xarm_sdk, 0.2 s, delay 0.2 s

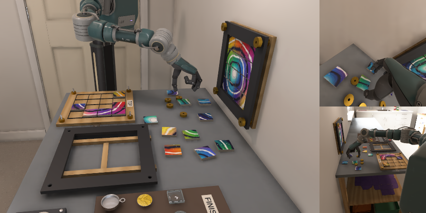R 670 -231 69, 1 1 -100, 65 76 1, 62, tips 15 8 124, 24 85 125, 7 85 125, -10 40 66, -22 39 59. Base. Camera 1139 -1023 452, -53 71 -46, 79 61 2
arm.set_servo_cartesian([670.1, -231.0, 68.8, 179.3, 0.0, 139.1])
arm.set_gripper_position(547)
arm.move_thumb(15.1, 8.1, 124.4)
arm.move_index(23.5, 85.0, 125.4)
arm.move_middle(6.7, 84.9, 125.3)
arm.move_ring(-9.7, 40.4, 65.6)
arm.move_little(-21.7, 38.9, 59.0)
base.move(0.0, 0.0, 0.0)

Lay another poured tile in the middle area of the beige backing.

arm.set_servo_cartesian([670.4, -231.7, 61.0, 179.4, 0.0, 138.8])
arm.set_gripper_position(550)
arm.move_thumb(15.2, 8.2, 124.4)
arm.move_index(23.5, 85.2, 125.4)
arm.move_middle(6.7, 85.1, 125.3)
arm.move_little(-21.5, 38.9, 59.1)
base.move(-0.1, 0.0, 0.0)
